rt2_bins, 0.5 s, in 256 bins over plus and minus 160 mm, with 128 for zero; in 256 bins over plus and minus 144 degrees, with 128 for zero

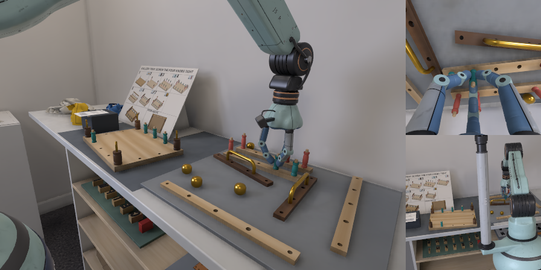R 579 -111 49, 0 0 -100, 58 81 0, 11, tips 0 -13 147, 11 6 147, -13 7 147. Base. Camera 33 -362 284, 69 66 -30, 70 -71 3

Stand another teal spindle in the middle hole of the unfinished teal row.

0 128 128 140 128 128 128 255 128 130 127 126 127 127 129 127 127 128 128 128
